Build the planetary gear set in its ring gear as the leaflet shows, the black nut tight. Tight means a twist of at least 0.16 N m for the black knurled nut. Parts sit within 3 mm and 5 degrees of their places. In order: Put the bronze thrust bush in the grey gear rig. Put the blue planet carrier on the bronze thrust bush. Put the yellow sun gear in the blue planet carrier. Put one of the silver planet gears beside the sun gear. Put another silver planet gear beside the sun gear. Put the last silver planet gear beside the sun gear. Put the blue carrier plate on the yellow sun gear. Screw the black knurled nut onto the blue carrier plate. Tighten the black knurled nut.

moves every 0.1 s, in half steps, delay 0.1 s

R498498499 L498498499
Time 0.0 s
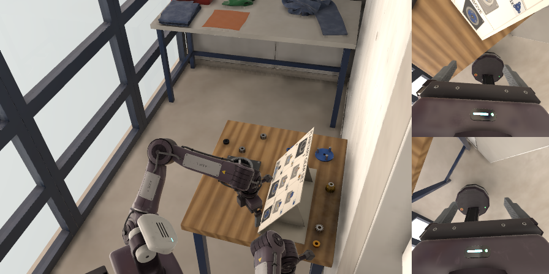C543 R536815397500600500544500410110e514740325 L517820476500600500544500410110e442742490

R498496499 L498496499
R498492499e502492504 L498492499e506494499
R498484499e502484504 L497484498e504484500
R497474498e502476504 L497476498e504476500
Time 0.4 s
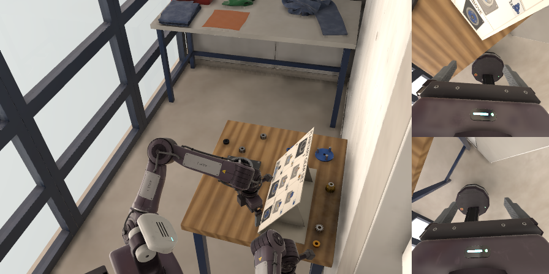C543 R537814397500600500544500410110e513740325 L517819476500600500544500410110e443741490

R497468498e502470504 L498468499e506470499
R497460501e502462504 L498460499e506464499
R498454499e501458506 L497454501e504458498
R498448499e499456506 L497448501e503456495
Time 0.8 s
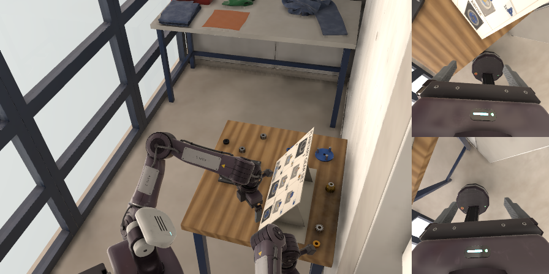C543 R536806397500600500544500410110e513733325 L517811476500600500544500410110e443734490

R498450499e499458506 L498450499e505458496
R497458501e501460506 L498456499e506462499
R497462501e502460504 L498460499e506462499
R498460499e502460504 L498460499e506460499
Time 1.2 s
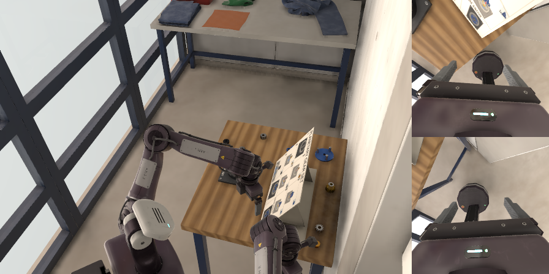C543 R536796397500600500544500410110e513723325 L517801476500600500544500410110e442725489

R498458499e502460504 L498460499e506460499
R497458498e502460504 L497458498e506460499
R497460498e502460504 L497458498e506460499
R498458499e502460504 L498458499e506460499
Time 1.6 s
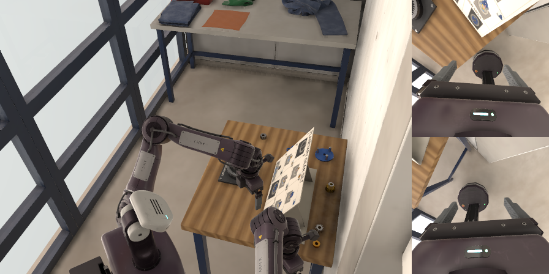C543 R536787397500600500544500410110e513714325 L517792476500600500544500410110e442716489

R498458499e501460506 L497460501e506462499
R498460499e501462506 L497460501e506462499
R497462501e504462505 L498460499e506462499
R497458501e502460504 L498458499e506460499
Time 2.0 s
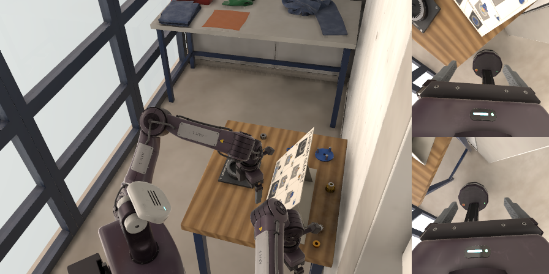C543 R536778397500600500544500410110e513705325 L517783476500600500544500410110e442707489

R497458498e502458504 L497458498e506460499
R497458498e502458504 L497458498e506460499
R498456499e501458506 L498456499e506460499
R498458499e501460506 L498458499e506460499
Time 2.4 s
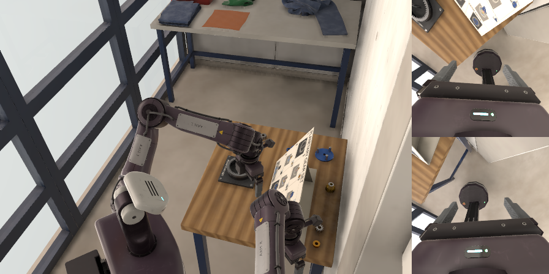C543 R536769397500600500544500410110e513696325 L517774476500600500544500410110e442698490

R498458499e502460504 L497458498e506460499
R498458499e502460504 L496458500e506460499
R497458498e501460506 L497458501e506460499
R496458500e501460506 L498458499e507460497
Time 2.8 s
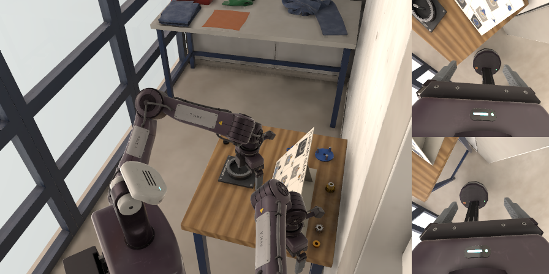C543 R537759397500600500544500410110e513687325 L517764476500600500544500410110e442689490

R497460501e503460507 L498460499e507460497
R498460499e504460505 L497460498e506462499
R498460499e502460504 L497460498e506462499
R497458498e502460504 L498458499e506462499
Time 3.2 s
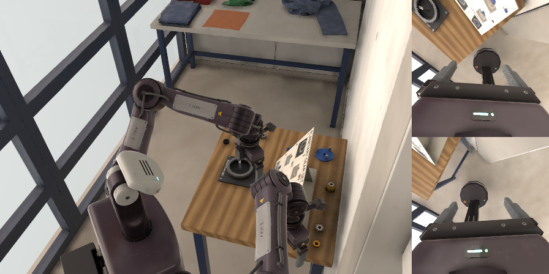C543 R537751397500600500544500410110e513678325 L517755476500600500544500410110e442680489

R497458498e501460506 L498456499e507460497
R497460498e501460506 L497460498e506462499
R498462499e504462505 L496464500e506462499
R497468501e507464504 L497468501e506464501
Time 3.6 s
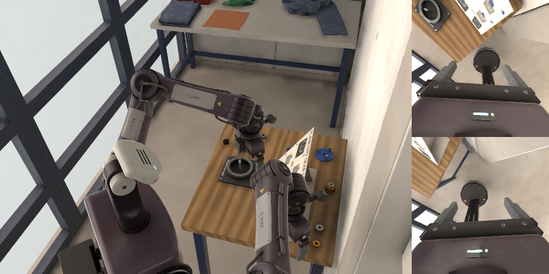C543 R536742397500600500544500410110e513669325 L517747476500600500544500410110e442671489

R497476501e507470504 L498476499e508472503
R498484499e504482505 L498486499e507484500
Re502494504 L497492498e506494499
hold
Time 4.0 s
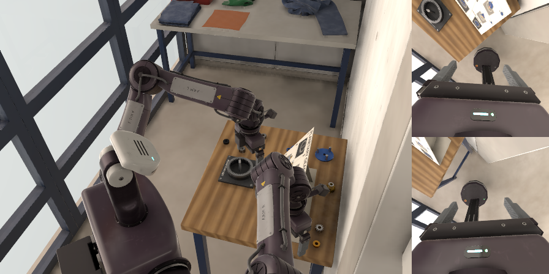C543 R537738397500600500544500410110e514663325 L517743476500600500544500410110e442664490

hold
hold
B500501501
B502505507
R496498500 B505513517
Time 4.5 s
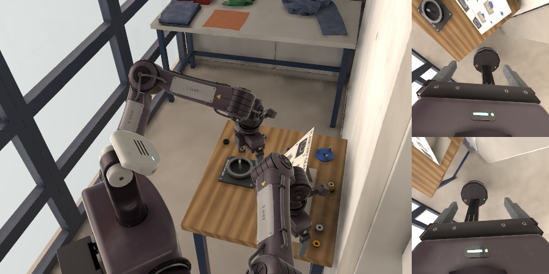C543 R537737398500600500544500410110e514663325 L517742476500600500544500410110e442664490

B508521526
B510528535
B512535544
B513541553
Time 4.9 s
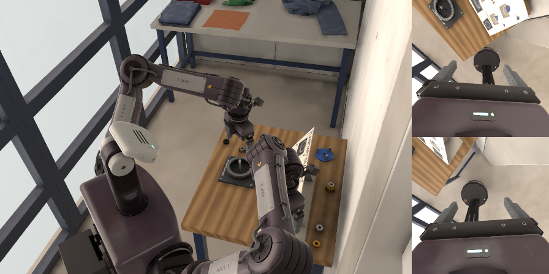C543 R534738418500600500552500415110e517663341 L508742495500600500552501415110e433664500

B515547559
B516551565
B517555570
B517558574
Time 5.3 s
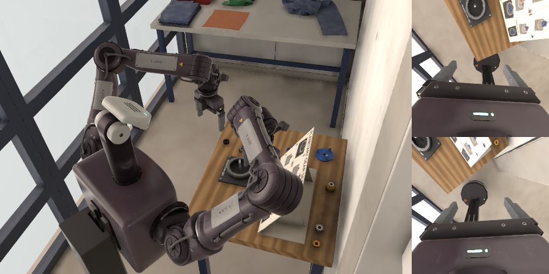C543 R522737460500600500567500426110e520663378 L482742530500600500567500426110e409664521

B518561577
B519562579
B519563580
B518563579
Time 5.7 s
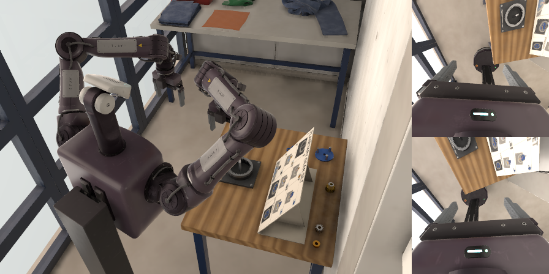C543 R496738509500600500583500444110e513663428 L440742567500600500583500444110e372664540

B518561577
B518558573
B517554569
B515550563
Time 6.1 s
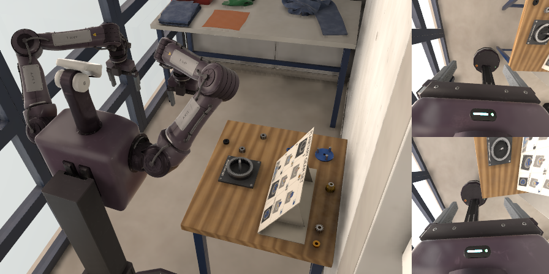C543 R459737548500600500594500465110e495663474 L391742593500600500593500464110e332664550

B514545558
B513539550
B511532542
B509525533
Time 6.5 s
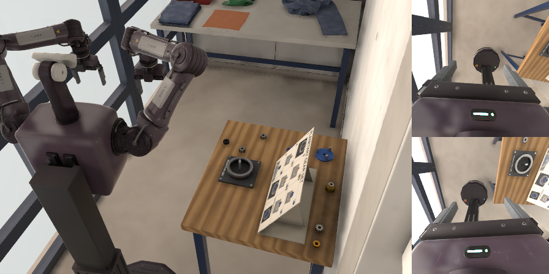C543 R427737571500600500598500481110e475663506 L353742603500600500598500481110e300664552

B507519524
B504511514
B502504505
B503500497
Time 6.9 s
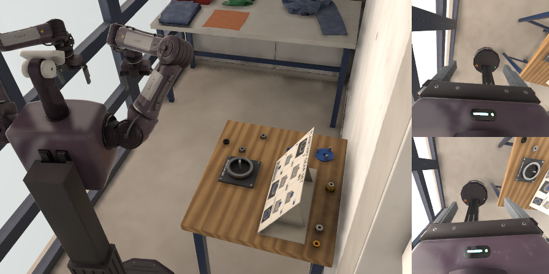C543 R415737579500600500599500487110e464663519 L338742606500600500599500487110e287664551

B506500491
B510500486
B515501480
B520501475
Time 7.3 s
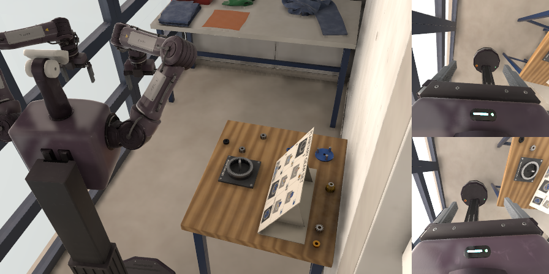C543 R419737579500600500599500484110e465663519 L344742609500600500599500484110e289664555

B524501470
B527501465
B530501459
B533501455
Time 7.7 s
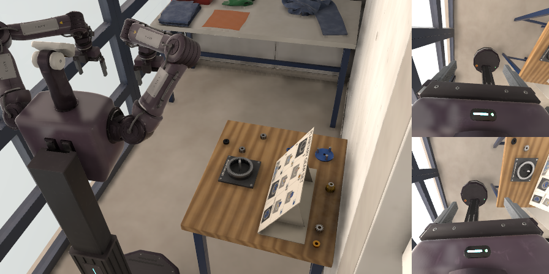C543 R429737585500600500597500474110e469663521 L357742622500600500597500474110e297664572

B536501451
B539501448
B542500445
B544500442
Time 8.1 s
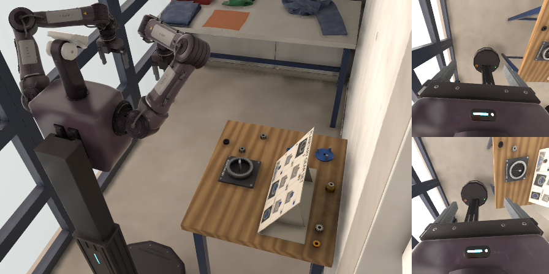C543 R447737590500600500592500460110e476663520 L382742637500600500592500460110e313664596

B546500439
B547501437
B548501436
B549500434
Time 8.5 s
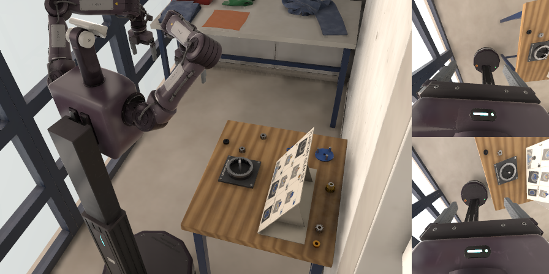C543 R470737593500600500582500443110e485663518 L414742652500600500582500443110e339664624

B550500434
B550500434
B549500434
B548500436
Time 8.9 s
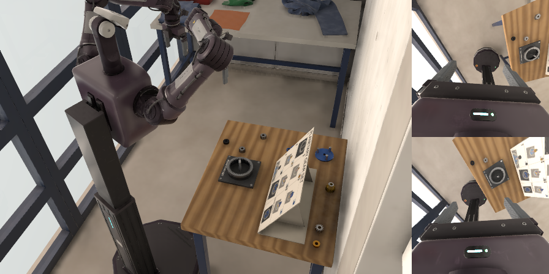C543 R494737591500600500569500428110e494663515 L452742660500600500569500428110e372664648

B547500437
B546500439
B544501441
B542501444
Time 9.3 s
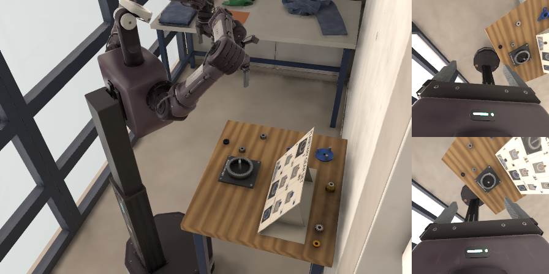C543 R516737584500600500554500416110e501663509 L488742660500600500554500416110e408664664

B540501447
B537501451
B534501455
B531500459
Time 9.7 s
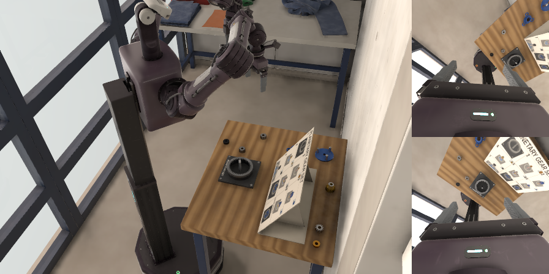C543 R534737575500600500540500408110e507663504 L518742655500600500540500408110e440664672

B527500464
B523501469
B519501474
B515501479
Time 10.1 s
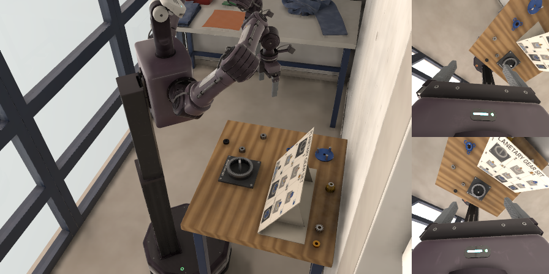C543 R544737568500600500530500405110e510663500 L537742648500600500530500404110e463664674

B511501485
B507501491
B503500496
hold
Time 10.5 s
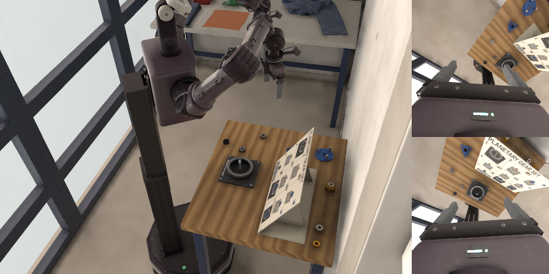C543 R548737565500600500526500403110e511663498 L544742646500600500526500403110e473664674

hold
hold
hold
hold
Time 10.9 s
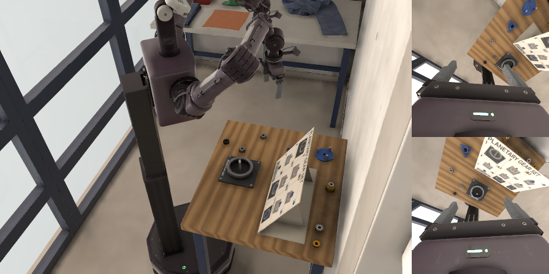C543 R547737565500600500526500403110e511663498 L544742646500600500526500403110e473664674

R507522488500500500497
R517548473
R529564457500500500492
R538568446500502500487
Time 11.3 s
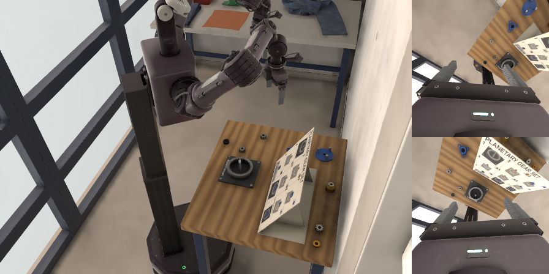C543 R551744561500600500526500403110e513665496 L544742646500600500526500403110e473664674

R544566436500506500500e514530473
R549558432501508498496e509528475
R550552430499510497500e510530476
R549550429498510499495e513530480
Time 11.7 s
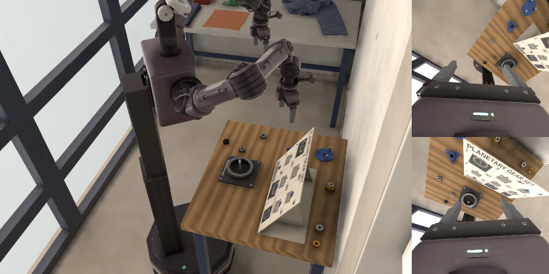C543 R562759547500600500521500402093e516672489 L544742646500600500526500403110e473664674

R549552429500510500500
R551552428501510498495e518546478
R551550428499510497500e519548481
R551550428498510499495e520548487
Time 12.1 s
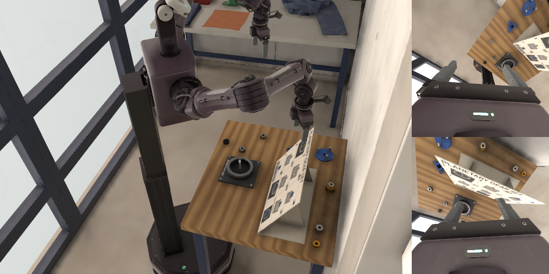C543 R573771531500600501514501401083e518681483 L544742646500600500526500403110e473664674

R550550430498510499500e521544492
R548552431500510500496e520546494
R541552426501510498500e515546491
R531552420499508497495e508546486
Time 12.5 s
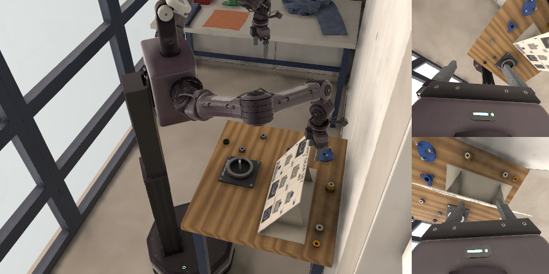C543 R585783514499600500506500400074e522691480 L544742645500600500526500403110e473664674

R515550418499502497500e501548479
R501550414498494499495e492546474
R491550412498492499500e486540473
R484550412500492500495e482538472
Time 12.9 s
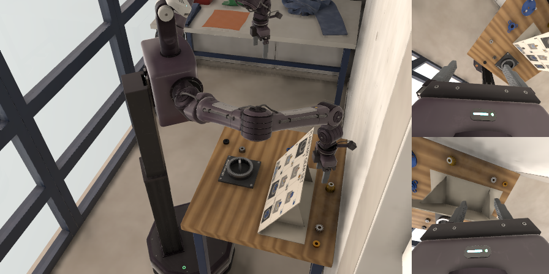C543 R588794495499600500507500400064e521701474 L544742645500600500526500403110e473664674

R481548413500492500500e482540475
R483548414498492499495e481538477
R483548414499494497500e488536485
R484550412500494500495e491532488
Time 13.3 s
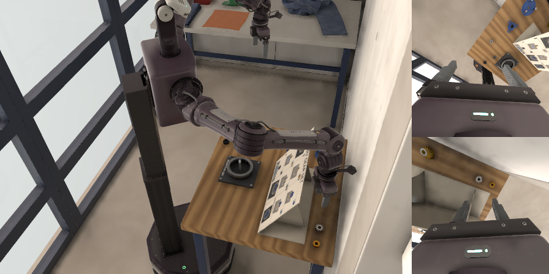C543 R585806476500600500513500401054e516710467 L544742645500600500526500403110e473664674

R483556417500492500500e500534496
R485564429498490499500e508534503
R489576458498482499500e518536513
R494586487501472498500e527540521
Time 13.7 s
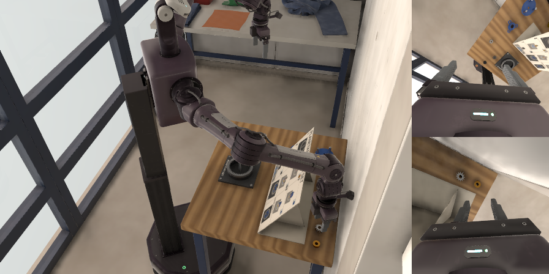C543 R582820458499600500520500402049e514717465 L544742645500600500526500403110e473664674

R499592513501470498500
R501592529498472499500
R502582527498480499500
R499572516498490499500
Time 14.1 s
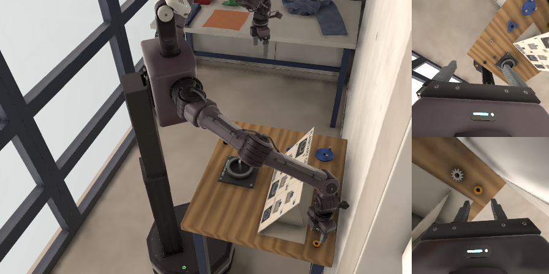C543 R582841461499600500541500409049e520726471 L544742646500600500526500403110e473664674

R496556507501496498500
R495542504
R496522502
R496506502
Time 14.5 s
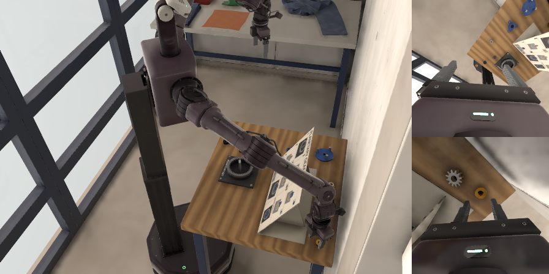C543 R582853462500600501543501410049e524735477 L544742645500600500526500403110e473664674

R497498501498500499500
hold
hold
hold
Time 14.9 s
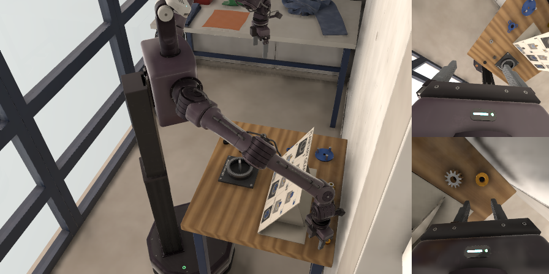C543 R582854462500600500543500410049e524736478 L544742645500600500526500403110e473664674

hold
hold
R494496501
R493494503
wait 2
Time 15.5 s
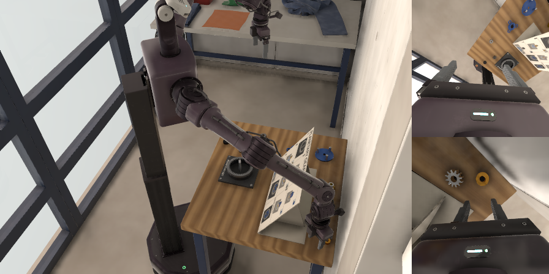C543 R582853463500600500543500410049e524736477 L544742645500600500526500403110e473664674

hold
R501494503501514498500
R507490504500530496500
R509488505500536496500
R510490506500534496500
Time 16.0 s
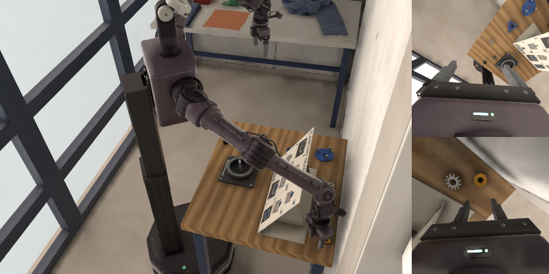C543 R583852463501600500533500406049e523736476 L544742645500600500526500403110e473664674

R510492506501534494500
R510492506500536493500
R510494506500536496500
R510494506500534496500
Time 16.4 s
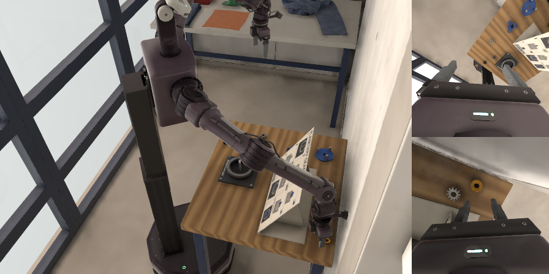C543 R586851464506600500506499400049e522736475 L544742645500600500526500403110e473664674

R516496508500534496500
R521498508499534497500
R525504513499532497500
R525506513501528498500
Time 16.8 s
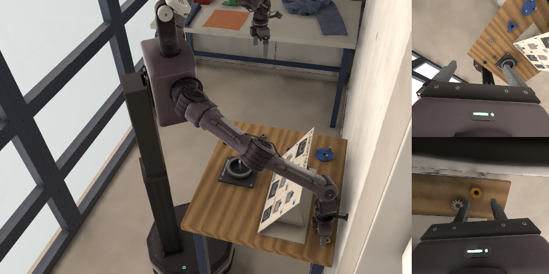C543 R590851465508600498480500402049e523738478 L544742645500600500526500403110e473664674

R514504508500516500500
R502498504498506499500
R497496501
R496496500500500500500
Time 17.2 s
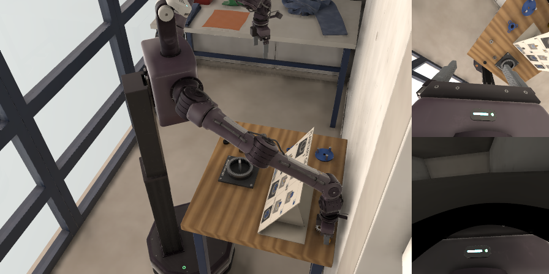C543 R594852467508600497466500406049e526741483 L544742646500600500526500403110e473664674

hold
hold
hold
hold
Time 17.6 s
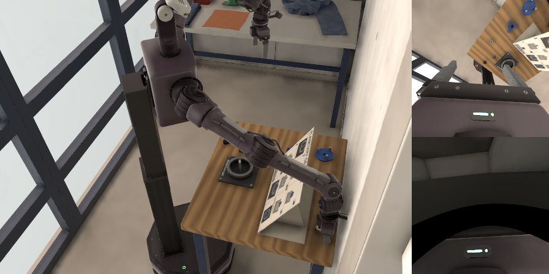C543 R594852466508600497466500406049e527742484 L544742645500600500526500403110e473664674

R495496504
hold
hold
hold
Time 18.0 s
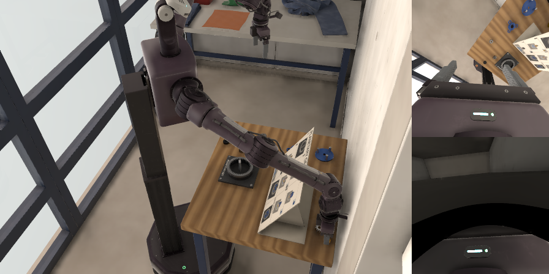C543 R594852467508600497466500406049e527742484 L544742645500600500526500403110e473664674

R493510503
R492522502e509516524
R492526502
R494518501
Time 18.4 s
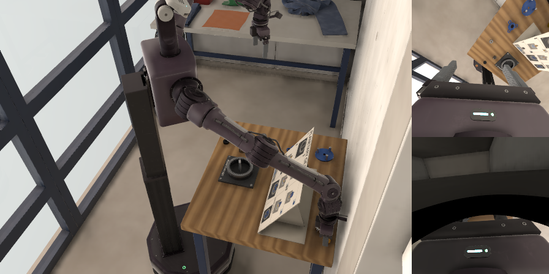C543 R594856466508600497467500406049e527743485 L544742645500600500526500403110e473664674

R493510503
hold
hold
R493496503500500500468
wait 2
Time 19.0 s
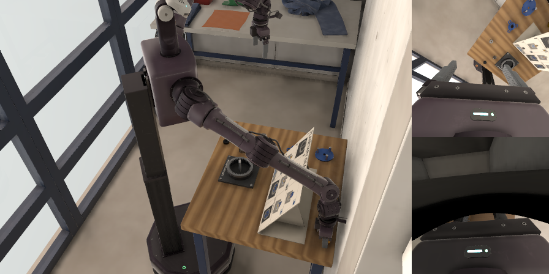C543 R594858467508600497466500406049e528746488 L544742645500600500526500403110e473664674

hold
hold
hold
hold
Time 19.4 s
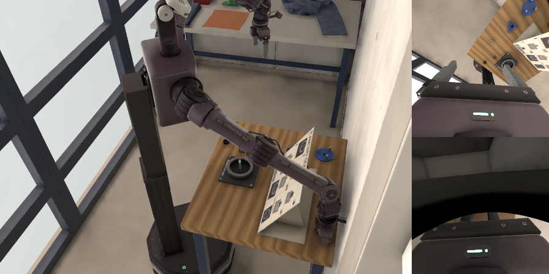C543 R594858467508600497466500406026e528746488 L544742645500600500526500403110e473664674

hold
hold
hold
R494498501
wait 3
R494468501
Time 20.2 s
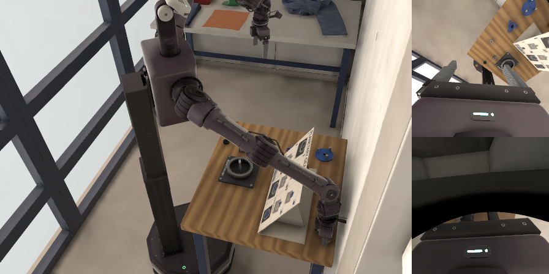C543 R594858467508600497466500406026e528746488 L544742646500600500526500403110e473664674

R493440500
R486430489501496498500
R475440480501488498500
R463468465500478500500
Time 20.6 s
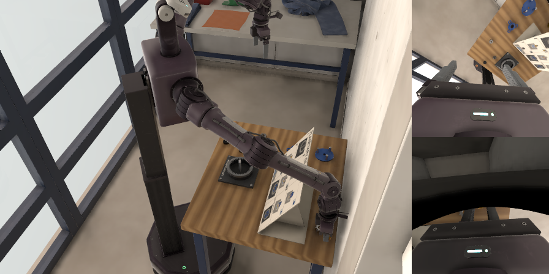C543 R593849466508600497468500405026e524737478 L544742645500600500526500403110e473664674

R451496453500468500500
R443510451500464500500
R440512453500466500500
R427508458500476500500
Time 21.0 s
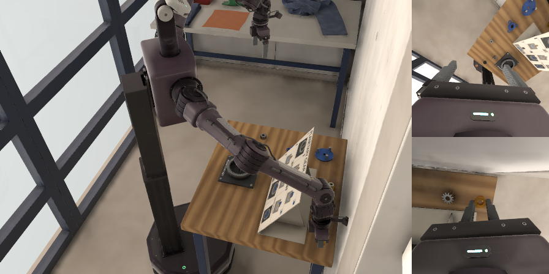C543 R583846456509600499489500401026e516733469 L544742645500600500526500403110e473664674

R414500464500486500500
R402492472
R397484484
R393484490500502500500
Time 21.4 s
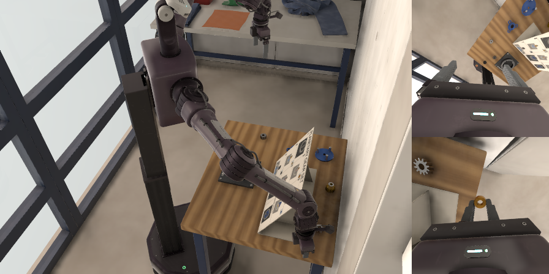C543 R565847448509600500502500400026e503728459 L544742645500600500526500403110e473664674

R395484499
R399482520502498501500
R408480542502492501500e428470484 Le505500496
R422480565500488500500
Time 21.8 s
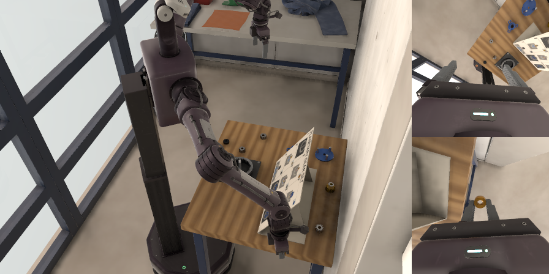C543 R543844448509600500502500400026e485719452 L544742645500600500526500403110e473664674

R439480584501484498500
R444482590500482500500
R448482592500482500500
R449482593500482500500
